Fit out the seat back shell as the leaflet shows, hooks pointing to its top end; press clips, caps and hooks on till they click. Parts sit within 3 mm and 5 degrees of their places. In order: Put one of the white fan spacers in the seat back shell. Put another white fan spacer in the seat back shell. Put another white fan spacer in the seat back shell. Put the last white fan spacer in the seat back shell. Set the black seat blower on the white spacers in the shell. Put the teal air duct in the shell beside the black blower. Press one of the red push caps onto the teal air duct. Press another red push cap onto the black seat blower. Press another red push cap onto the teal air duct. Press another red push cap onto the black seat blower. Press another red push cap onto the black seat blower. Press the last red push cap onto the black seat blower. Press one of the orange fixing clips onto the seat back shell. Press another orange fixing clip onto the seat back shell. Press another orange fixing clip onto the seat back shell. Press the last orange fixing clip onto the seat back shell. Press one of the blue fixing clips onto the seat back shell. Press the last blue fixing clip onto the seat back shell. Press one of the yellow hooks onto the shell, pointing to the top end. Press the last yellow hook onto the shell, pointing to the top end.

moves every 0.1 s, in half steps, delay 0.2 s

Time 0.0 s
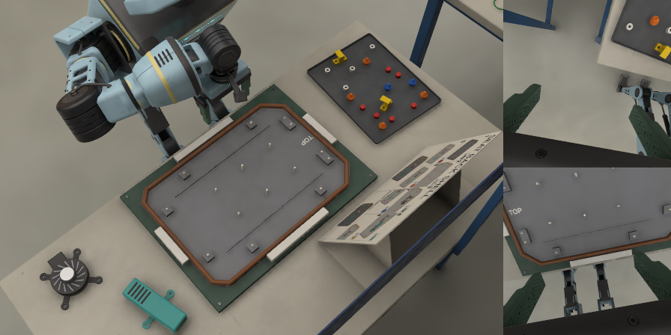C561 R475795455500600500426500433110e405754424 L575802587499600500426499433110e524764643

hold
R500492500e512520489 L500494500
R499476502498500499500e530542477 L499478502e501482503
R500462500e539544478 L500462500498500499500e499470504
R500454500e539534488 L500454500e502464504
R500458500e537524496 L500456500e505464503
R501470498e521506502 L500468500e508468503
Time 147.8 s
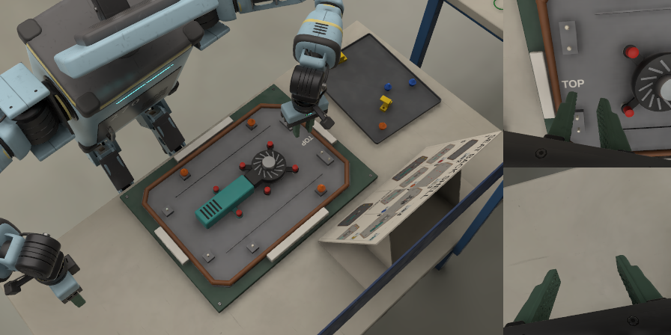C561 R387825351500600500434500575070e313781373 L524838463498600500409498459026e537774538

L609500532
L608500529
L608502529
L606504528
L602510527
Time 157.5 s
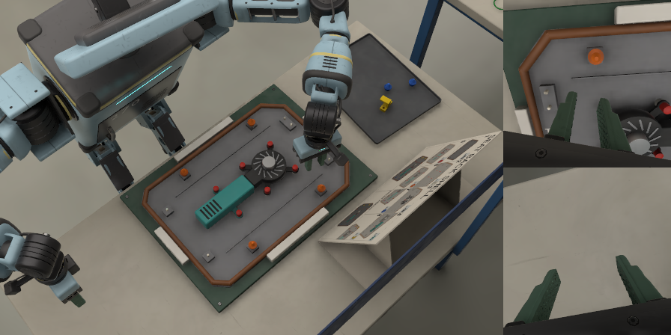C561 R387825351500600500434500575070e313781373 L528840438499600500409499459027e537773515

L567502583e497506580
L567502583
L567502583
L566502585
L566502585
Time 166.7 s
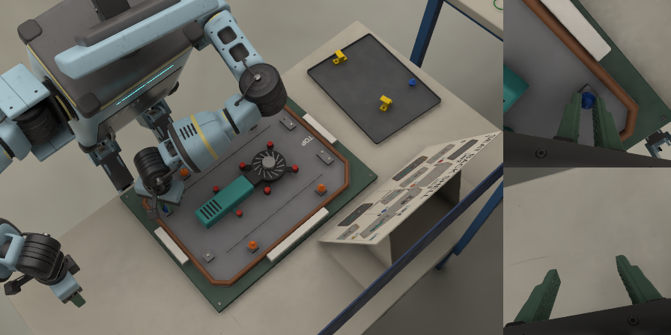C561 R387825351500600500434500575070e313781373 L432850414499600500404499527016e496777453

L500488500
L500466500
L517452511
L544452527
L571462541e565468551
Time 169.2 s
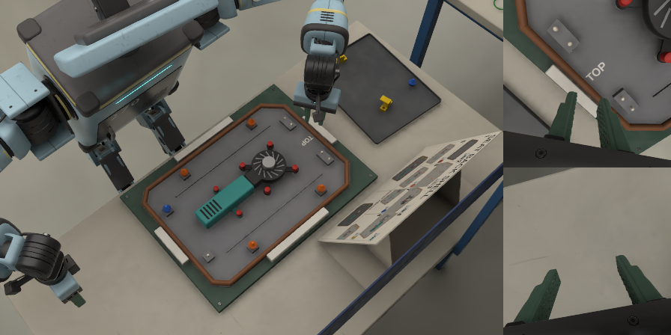C561 R387825351500600500434500575070e313781373 L532838473499600500404499527026e535776548

L596500557
L596500557
L596500557
L596500557
L595500556e499496504
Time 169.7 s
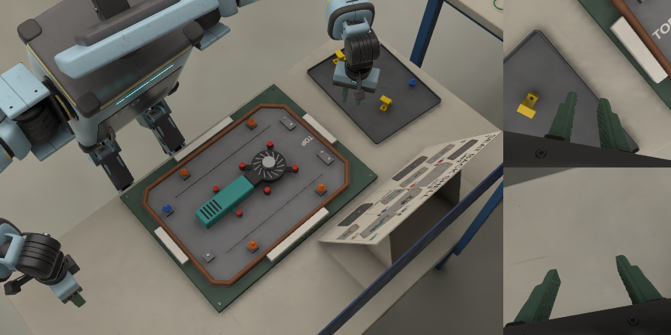C561 R387825351500600500434500575070e313781373 L558838488499600500404499527026e531779560

L596500557
L598498556
L596504555
L593506552
L588516549
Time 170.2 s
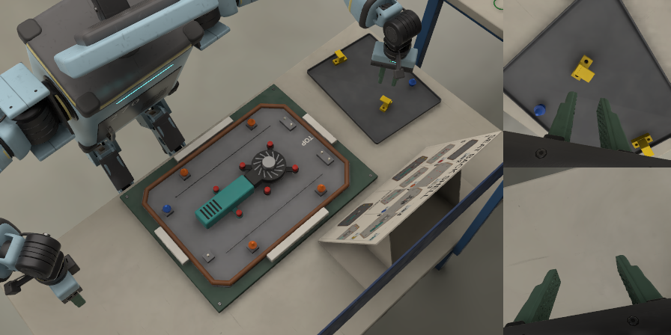C561 R387825351500600500434500575070e313781373 L584838504499600500404499527026e531779561

L578530542
L558540532
L532540517e510508471
L514530504
hold
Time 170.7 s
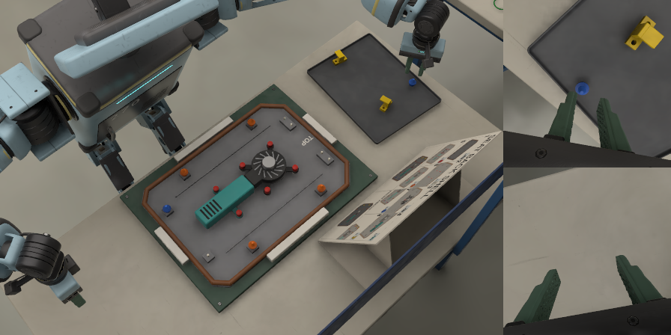C561 R387825351500600500434500575070e313781373 L604845516500600500404500527026e535781550

hold
hold
hold
L500518500
L502534501499498502500
L502538501
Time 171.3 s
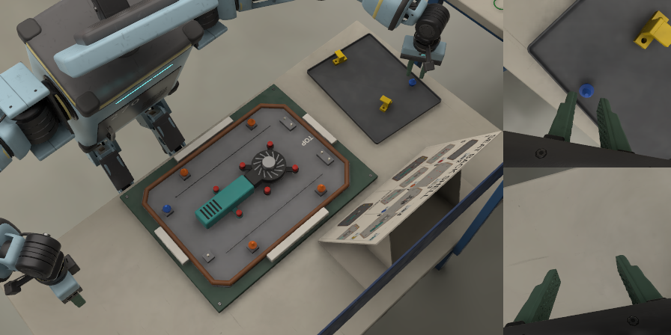C561 R387825351500600500434500575070e313781373 L605847516500600500404500527026e536782548

L500534500500500500474
L500522500
L500510500
hold
hold
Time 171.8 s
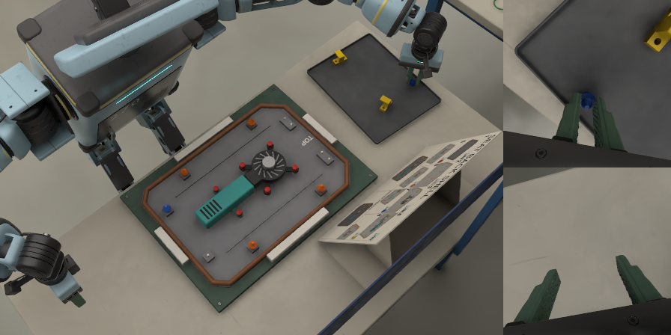C561 R387825351500600500434500575070e313781373 L605855516500600500404500527013e536785547

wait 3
L500480500
L497456498
L482436483
L465434467
L445448449e490476529
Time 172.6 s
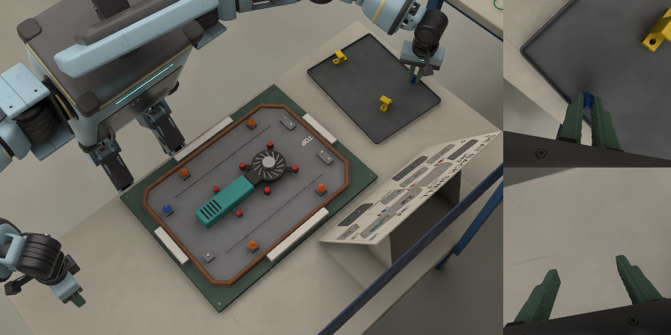C561 R387825351500600500434500575070e313781373 L605851516500600500404500527012e536783548

L430470436e491482525
L422486429e494492516
L420496425e499496504
L420500425e501496496
L420500425
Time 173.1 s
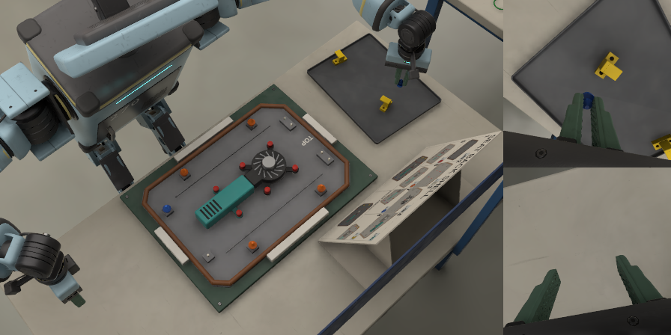C561 R387825351500600500434500575070e313781373 L590840502500600500404500527012e534779555

L419500424500500500500
L419504424
L421498423e511490466
L420500425e511486459
L417500426
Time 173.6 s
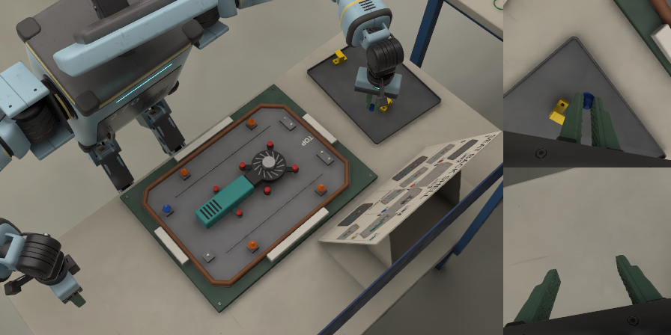C561 R387825351500600500434500575070e313780373 L570840484500600500404500527012e535778551

L419498424
L420502425
L420500425e507486435
L419500424
L419500424
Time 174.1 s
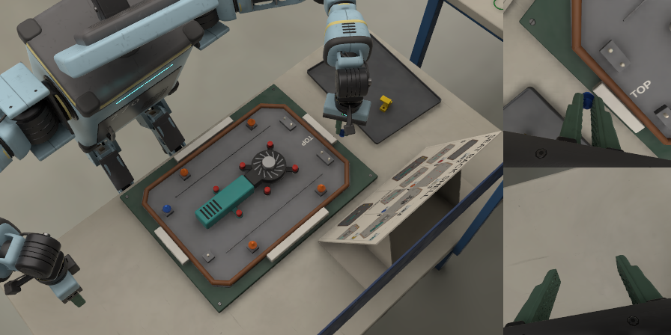C561 R387825351500600500434500575070e313781373 L546840461500600500404500526012e538776537

L420500425
L420500425e493492416
L419500424e487486412
L417500426
L419496424
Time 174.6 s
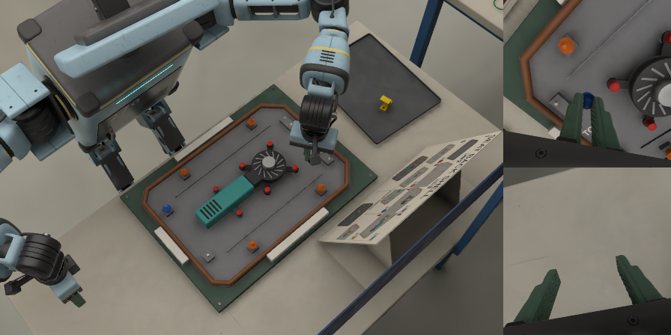C561 R387825351500600500434500575070e313781373 L526840443500600500404499526012e538773516

L419504427
L420500425e465500412
L420500425e458496412
L420500425e451498412
L417500426e446502416
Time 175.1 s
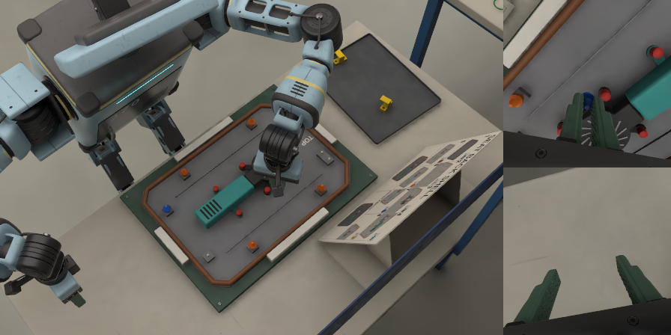C561 R387825351500600500434500575070e313781373 L504840423500600501404499526012e530772491

L419500427e441506419
L420500425e434506422
L420500425e427506425
L421502428e422510429
L426500431e421512438
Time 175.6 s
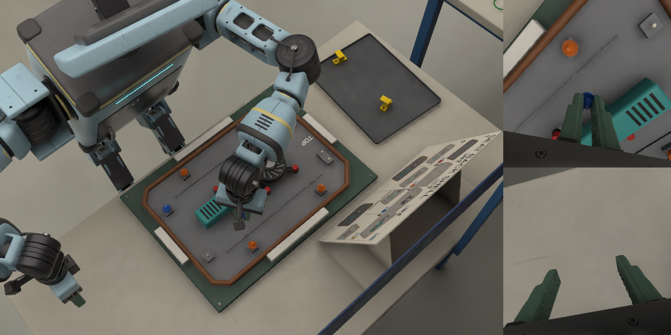C561 R387825351500600500434500575070e313781373 L482840403500600501404499526012e515773468

L433504438e423516446
L449506454e439514462
L467508471e460508478
L486504486499500502500
hold
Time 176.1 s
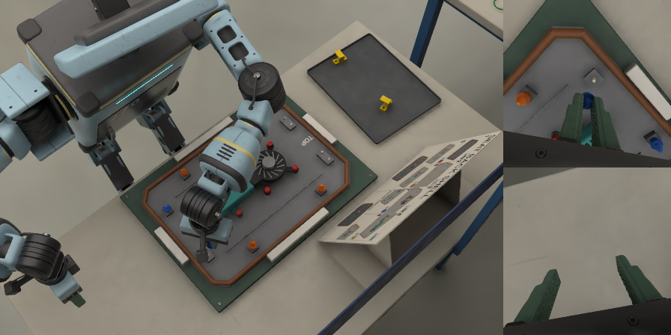C561 R387825351500600500434500575070e313781373 L461841383500600501404499527012e495776452

hold
hold
L501514498
L501526498
L500532500
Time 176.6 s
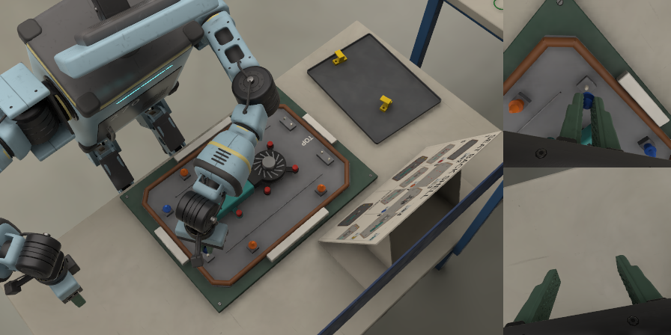C561 R387825351500600500434500575070e313781373 L460841382499600500404499527012e492777451

L500528500
L500524500
L500518500
L500518500
L500524500
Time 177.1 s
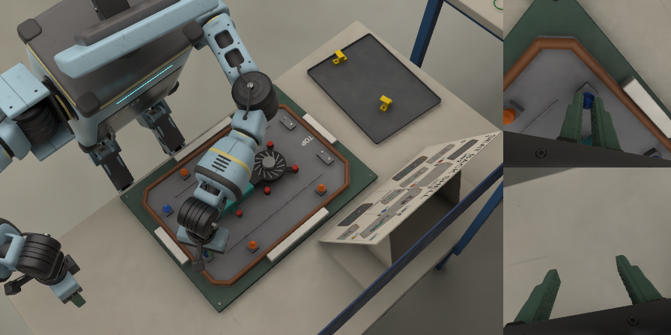C561 R387825351500600500434500575070e313781373 L460848381499600500404499526012e492781451

L500530500
L500538500
L501538498
L500536500
hold
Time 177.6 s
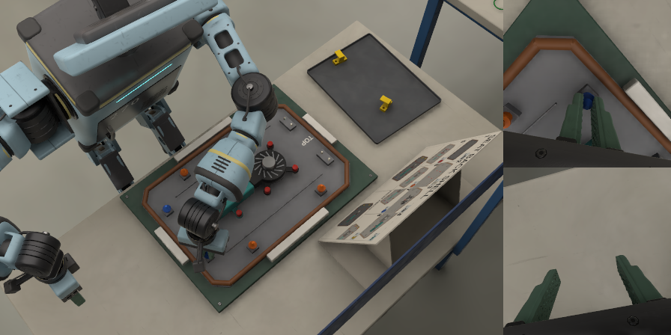C561 R387825352500600500434500575070e313781373 L460850382499600500404499526012e492783451

hold
L500526500
L500516500
L500506500
L500498500
L500496500
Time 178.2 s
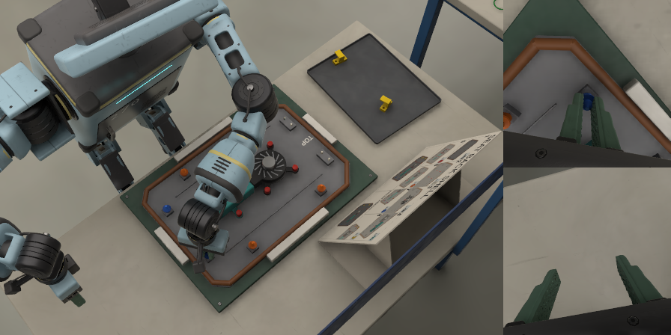C561 R387825351500600500434500575070e313781373 L460851382499600500404499527012e492783451

Le497490498
hold
hold
L500496500500500500514
hold
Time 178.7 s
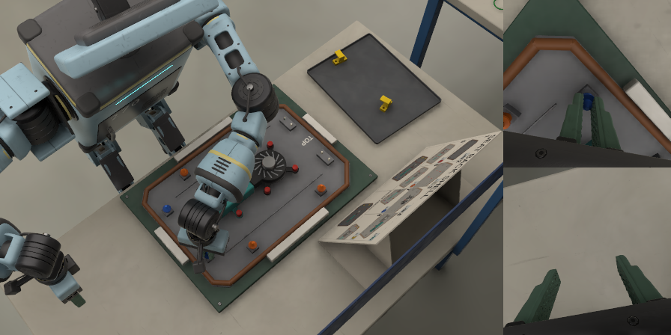C561 R387825351500600500434500575070e313781373 L460851382499600500404499527012e492782451

hold
hold
L500498500
L500478500
L504458505500500500505
L528456526500496500500
